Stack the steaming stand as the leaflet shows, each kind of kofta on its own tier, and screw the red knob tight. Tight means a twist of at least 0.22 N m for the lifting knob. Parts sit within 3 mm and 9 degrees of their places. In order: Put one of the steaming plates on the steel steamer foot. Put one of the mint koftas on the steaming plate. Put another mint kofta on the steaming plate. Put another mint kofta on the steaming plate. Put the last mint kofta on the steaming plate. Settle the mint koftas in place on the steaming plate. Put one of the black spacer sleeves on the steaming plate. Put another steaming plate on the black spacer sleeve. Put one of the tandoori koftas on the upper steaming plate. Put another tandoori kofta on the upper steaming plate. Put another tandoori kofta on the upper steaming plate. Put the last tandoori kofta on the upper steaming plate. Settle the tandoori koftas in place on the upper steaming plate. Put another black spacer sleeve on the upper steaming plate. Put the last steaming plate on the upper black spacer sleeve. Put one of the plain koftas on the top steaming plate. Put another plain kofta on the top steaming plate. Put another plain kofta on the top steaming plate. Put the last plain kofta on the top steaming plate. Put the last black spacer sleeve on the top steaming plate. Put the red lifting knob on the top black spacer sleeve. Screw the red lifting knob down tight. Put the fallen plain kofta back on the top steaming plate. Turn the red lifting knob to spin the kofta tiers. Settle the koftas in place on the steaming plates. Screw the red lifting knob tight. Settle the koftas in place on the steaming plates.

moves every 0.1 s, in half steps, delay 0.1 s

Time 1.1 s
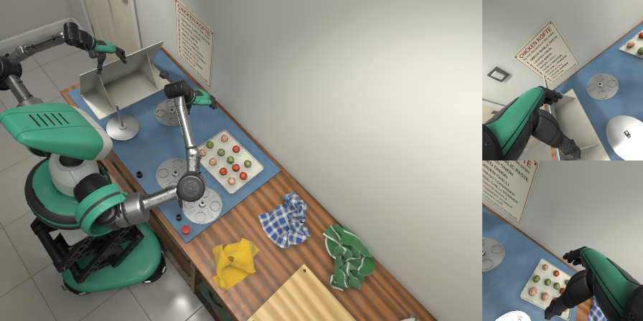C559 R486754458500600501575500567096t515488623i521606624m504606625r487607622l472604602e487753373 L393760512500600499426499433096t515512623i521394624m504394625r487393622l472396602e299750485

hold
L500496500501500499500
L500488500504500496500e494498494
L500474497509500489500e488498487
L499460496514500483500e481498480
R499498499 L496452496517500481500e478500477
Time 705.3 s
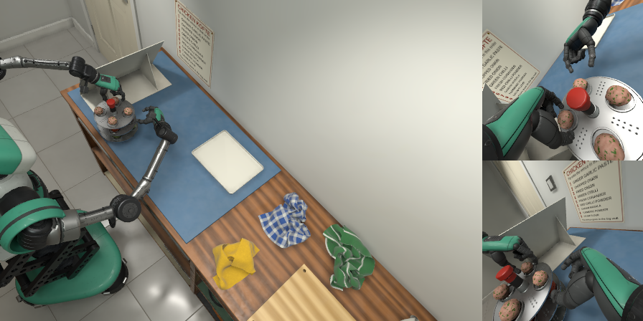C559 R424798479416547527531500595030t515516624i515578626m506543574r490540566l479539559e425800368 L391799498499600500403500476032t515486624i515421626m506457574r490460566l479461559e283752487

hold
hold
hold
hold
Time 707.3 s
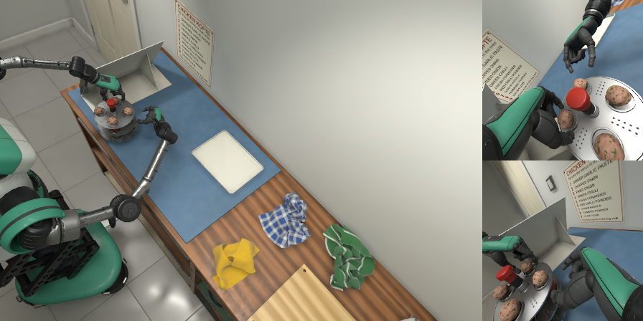C559 R424798479416547527531500595030t515516624i515578626m506543574r490540566l479539559e425800368 L391799498499600500403500476032t515486624i515421626m506457574r490460566l479461559e283752487

hold
hold
hold
hold
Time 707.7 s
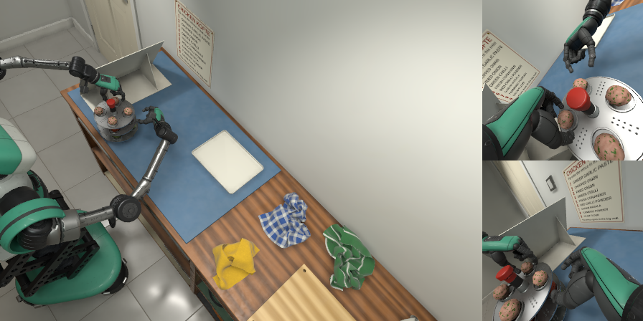C559 R424798479416547527531500595030t515516624i515578626m506543574r490540566l479539559e425800368 L391799498499600500403500476032t515486624i515421626m506457574r490460566l479461559e283752487

hold
hold
hold
hold
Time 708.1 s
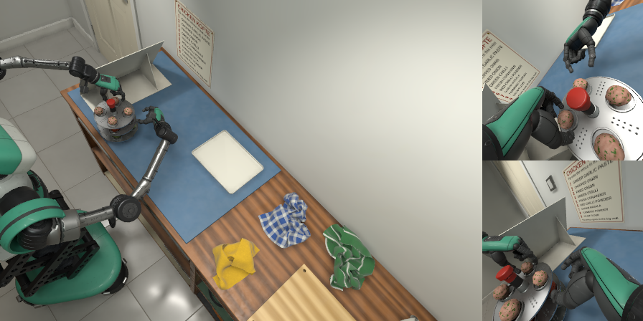C559 R424798479416547527531500595030t515516624i515578626m506543574r490540566l479539559e425800368 L391799498499600500403500476032t515486624i515421626m506457574r490460566l479461559e283752487

hold
hold
hold
hold
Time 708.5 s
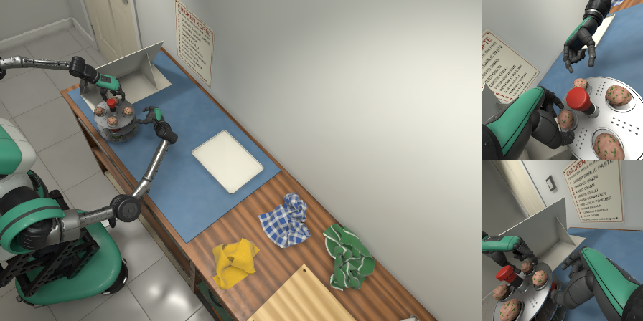C559 R424798479416547527531500595030t515516624i515578626m506543574r490540566l479539559e425800368 L391799498499600500403500476032t515486624i515421626m506457574r490460566l479461559e283752487

hold
hold
hold
hold
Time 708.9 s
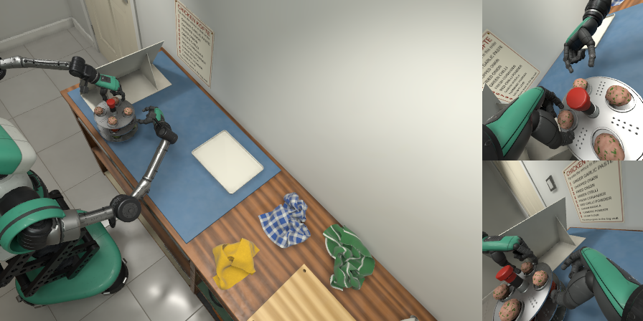C559 R424798479416547527531500595030t515516624i515578626m506543574r490540566l479539559e425800368 L391799498499600500403500476032t515486624i515421626m506457574r490460566l479461559e283752487

hold
hold
hold
hold
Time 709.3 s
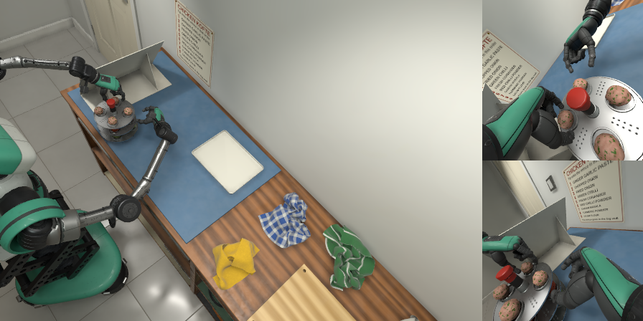C559 R424798479416547527531500595030t515516624i515578626m506543574r490540566l479539559e425800368 L391799498499600500403500476032t515486624i515421626m506457574r490460566l479461559e283752487

hold
hold
hold
hold
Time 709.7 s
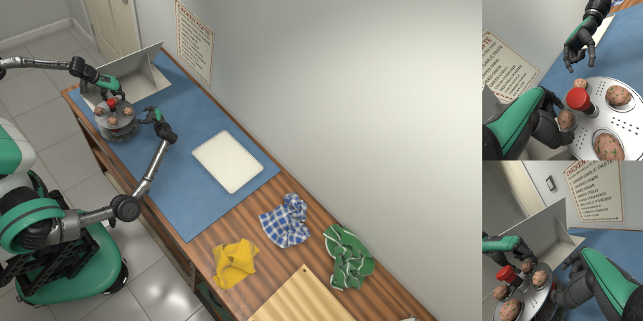C559 R424798479416547527531500595030t515516624i515578626m506543574r490540566l479539559e425800368 L391799498499600500403500476032t515486624i515421626m506457574r490460566l479461559e283752487

hold
hold
hold
hold
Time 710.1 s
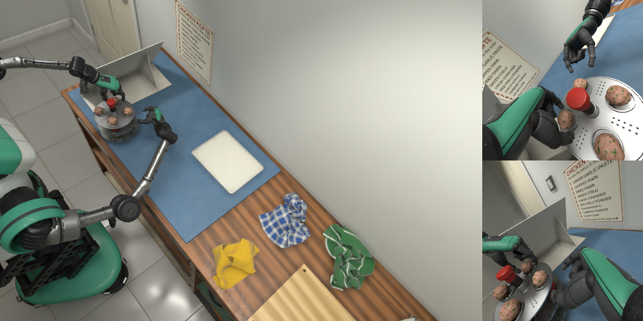C559 R424798479416547527531500595030t515516624i515578626m506543574r490540566l479539559e425800368 L391799498499600500403500476032t515486624i515421626m506457574r490460566l479461559e283752487

hold
R491500503 L499480499
R480500505 L499460499500498500500
R473500507 L496440496500492500500
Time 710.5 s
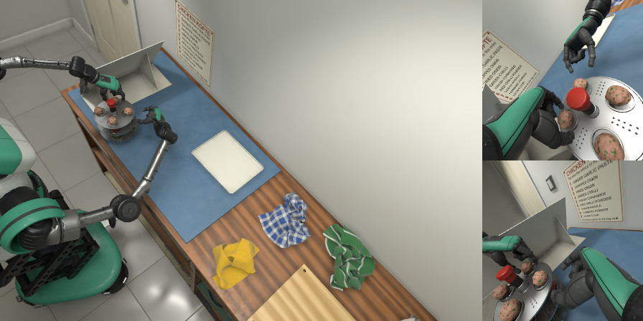C559 R423798480416547527531500595030t515516624i515578626m506543574r490540566l479539559e425800368 L391798498499600500403499476032t515486624i515421626m506457575r490460566l479461559e283752487

R474498505 L492436494500486500500
R476498507 L487444493500478500500
R476500507 L485460490500472500500
R474500508 L485474490500470500500
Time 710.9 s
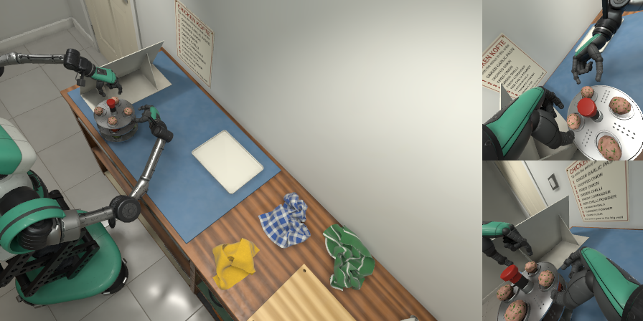C559 R418798481416547527531500595030t515516624i515578626m506543574r490540566l479539559e424801368 L390786497500600500405500467032t515486624i515421626m506457575r490460566l479461559e282749486

R474500508 L485480490500470500500e495480491
R474498508 L485486490500468500500e496478490
R476500507 L485488487501468501500
R477500508 L485492487500470503500
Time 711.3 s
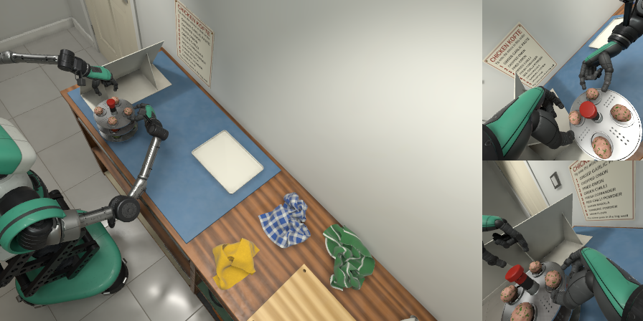C559 R413798483416547527530500595030t515516624i515578626m506543574r490540566l479539559e423802369 L387782495500600500415500448032t515486624i515421626m506457575r490460566l479461559e280745484

R479498507e500496500 L486492488499470501500
R487498504 L487494490500468500500
L488496487500468500500
L488500487500470500500
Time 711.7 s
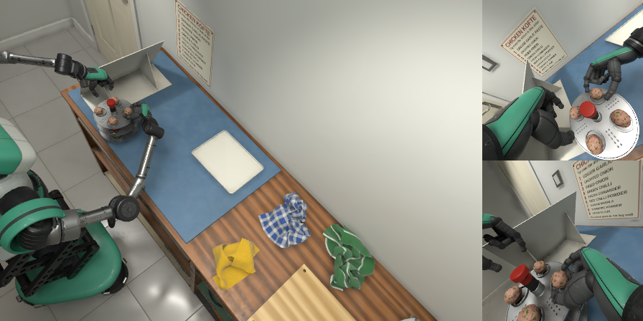C559 R409798484416547527530500595030t515516624i515578626m506543574r490540566l479539559e423802369 L384780493500600500428500430032t515486624i515421626m506457575r490460566l479461559e281742483

L489500486500470500500
L489500486501468501500
L489500486500468503500
L489504486499470501500
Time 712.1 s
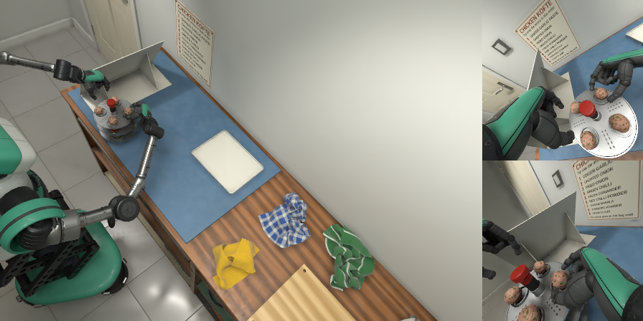C559 R409798484416547527530500595030t515516624i515578626m506543574r490540566l479539559e423802369 L381780490500600500445500416032t515486624i515421626m506457575r490460566l479461559e282740482

L490506484500470500500
L490506484500468500500e519480490
L490508484500468500500e520478489
L490510484499470501500
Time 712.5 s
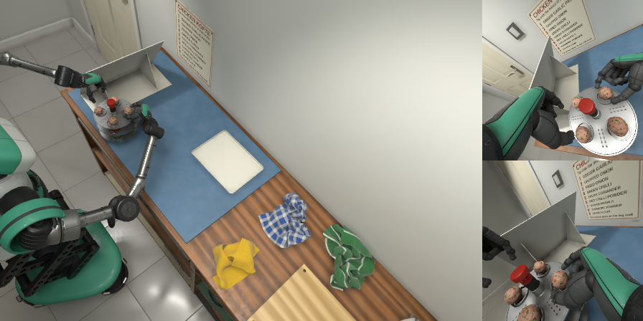C559 R409798484416547527531500595030t515516624i515578626m506543574r490540566l479539559e423802369 L379781487500600500464500407032t515486624i515421626m506457575r490460566l479461559e286737481

L490514484499470501500
L492522486500470500500
L493532484501470501500
L495548486500474503500
